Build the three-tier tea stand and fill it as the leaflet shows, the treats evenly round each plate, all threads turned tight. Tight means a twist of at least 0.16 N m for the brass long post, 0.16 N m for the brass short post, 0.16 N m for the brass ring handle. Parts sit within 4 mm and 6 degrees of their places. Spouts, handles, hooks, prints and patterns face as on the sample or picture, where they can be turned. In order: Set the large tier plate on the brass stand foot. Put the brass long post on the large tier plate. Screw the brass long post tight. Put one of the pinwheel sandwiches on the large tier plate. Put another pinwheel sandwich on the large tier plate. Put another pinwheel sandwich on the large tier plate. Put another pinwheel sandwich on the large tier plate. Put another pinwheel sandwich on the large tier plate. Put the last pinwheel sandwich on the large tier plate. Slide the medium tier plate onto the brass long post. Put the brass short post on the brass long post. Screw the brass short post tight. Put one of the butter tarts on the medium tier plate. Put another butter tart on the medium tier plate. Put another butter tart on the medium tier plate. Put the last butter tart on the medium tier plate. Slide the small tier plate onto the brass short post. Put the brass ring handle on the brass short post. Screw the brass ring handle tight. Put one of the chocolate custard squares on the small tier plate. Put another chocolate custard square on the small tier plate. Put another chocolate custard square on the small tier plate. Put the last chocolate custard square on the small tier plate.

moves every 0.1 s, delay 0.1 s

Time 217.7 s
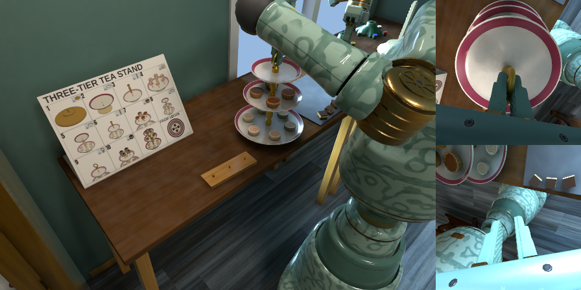C542 R609616497478591464547542578018e693572513 L550616475500600500578500437007e523553408

L500500500500525500500
L500500500500548500500
L499500500500559499500
L499500500500560499500
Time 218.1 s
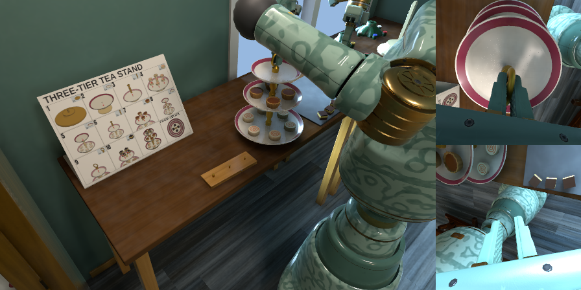C542 R609616497478591464547542578018e693572513 L550616475500600500551500414007e521557408

L499500500500560499500
L499500501500561499500
L499500501500561499500
L499500501500560499500
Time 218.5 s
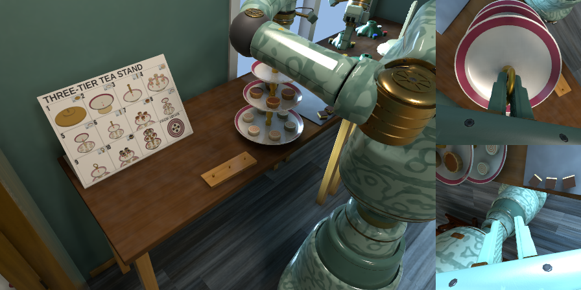C542 R609616497478591464547542578018e693572513 L550616475500600500464500407007e520566409

L499500501500560499500
L499500501500560499500
L499500501500561500500
L499500501500561500500
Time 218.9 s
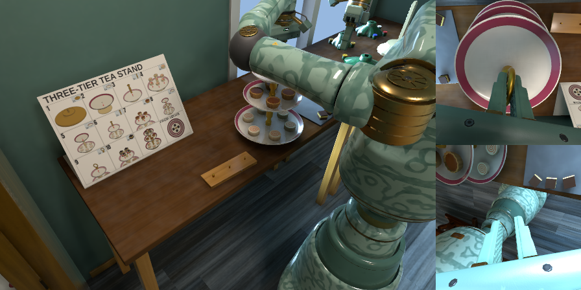C542 R609616497478591464547542578018e693572513 L550616474500600500405500469007e520575410

L500500501500560500500
L500500501500557500500
L500500501500536500500e503507502
L500500501500513500500
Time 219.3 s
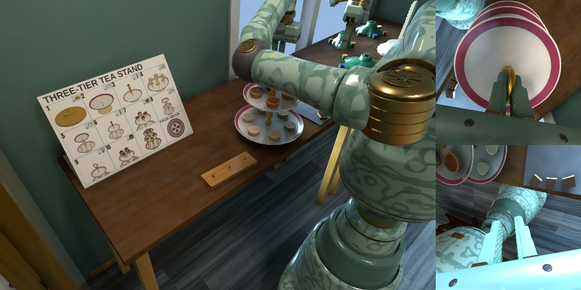C542 R609616497478591464547542578018e693572513 L550616474500600500416500554007e522583411

hold
hold
L500500501500500500537
hold
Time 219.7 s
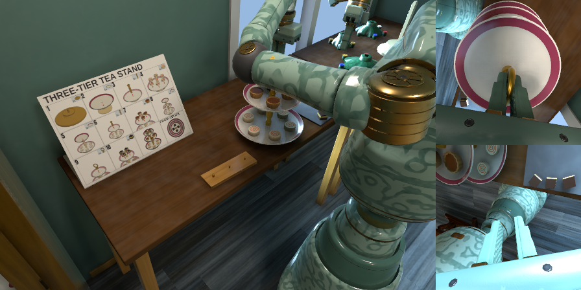C542 R609616497478591464547542578018e693572513 L550616474500600500422500563007e522583411

hold
hold
L501499499500496500524
L501499499500475500500
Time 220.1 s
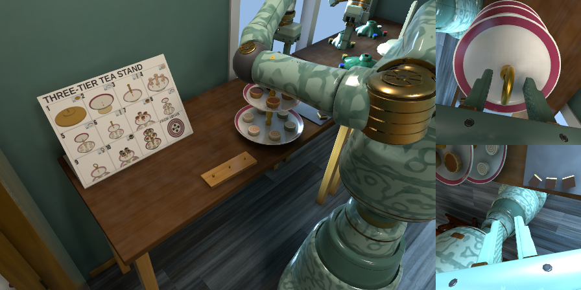C542 R609616497478591464547542578018e693572513 L550616475500600500422500563059e523583411

L500500500500453500500
L500500500500442500500
L500499499500440500500
L500499499500440500500
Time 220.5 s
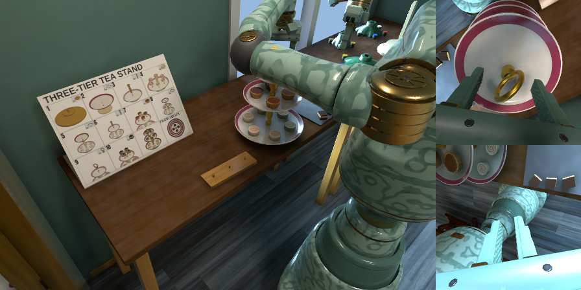C542 R609616497478591464547542578018e693572513 L550616475500600500400500498068e521577410

L500499500500441500500
L500499500500440501500
L500499499500440501500
L500499499500441500500
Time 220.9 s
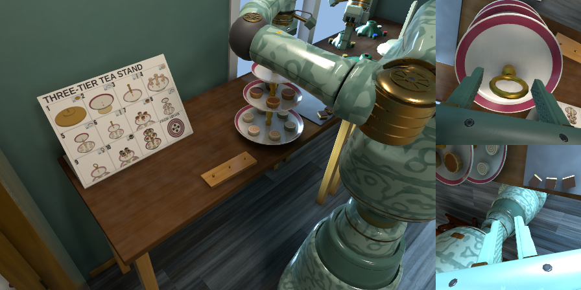C542 R609616497478591464547542578018e693572513 L550616475500600500439500421068e520567409

L500499499500441500500
L500499499500440500500
L501500500500440500500
L501500500500441500500
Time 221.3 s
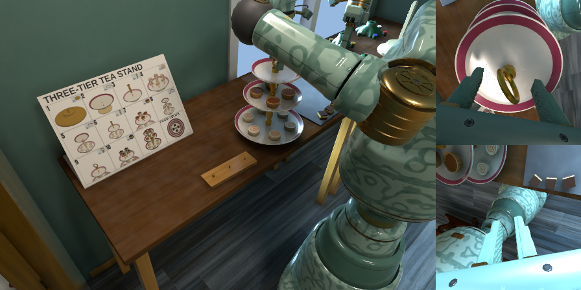C542 R609616497478591464547542578018e693572513 L550616475500600500524500403068e521558408

L500499499500445500460
L500499499500465500460
L500499499500487500460
L500500500500498500465
